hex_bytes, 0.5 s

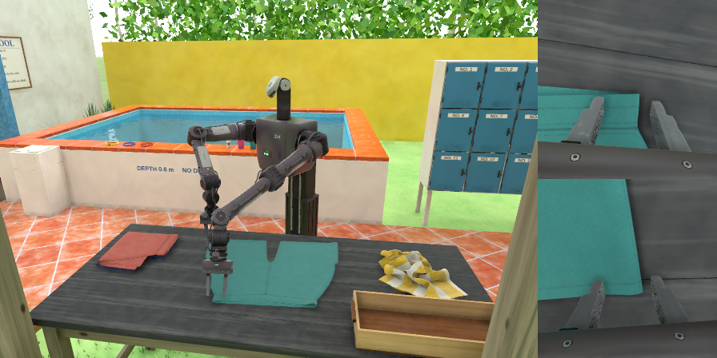R -282 865 1593, 0 100 0, -100 0 9, 50. L -205 866 1146, -4 89 -45, -100 0 9, 50. Base. Camera 898, 0 34 94, 100 1 0

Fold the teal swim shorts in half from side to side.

7F87DC9048067F77FD8BA7897C789981580A80B8B9800800800
